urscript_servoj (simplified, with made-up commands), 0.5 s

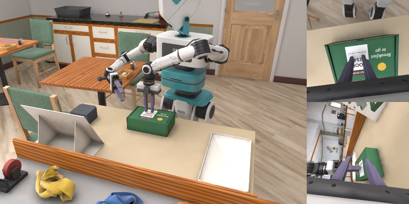R joints -27 58 13 119 127 -42 14, 418 -218 152, 52 82 -24, -13 -20 -97, 50. L joints 111 2 -118 94 -68 63 94, 404 -32 100, 0 0 -100, -22 98 0, 26. Torso joints 337. Base. Camera 1542 728 845, -75 -48 -45, -54 84 -1
right: servoj([-0.4730, 1.0079, 0.2227, 2.0731, 2.2164, -0.7295, 0.2516])
right: rq_move(156)
left: servoj([1.9434, 0.0338, -2.0574, 1.6350, -1.1902, 1.1061, 1.6385])
left: rq_move(203)
set_torso([0.337])
set_base([0.000, 0.000, 0.0000])

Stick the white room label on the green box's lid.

right: servoj([-0.4705, 1.0081, 0.2199, 2.0713, 2.2162, -0.7295, 0.2513])
left: servoj([1.9498, 0.0039, -2.0814, 1.7008, -1.2101, 1.0503, 1.7197])
set_base([0.000, 0.000, -0.0002])
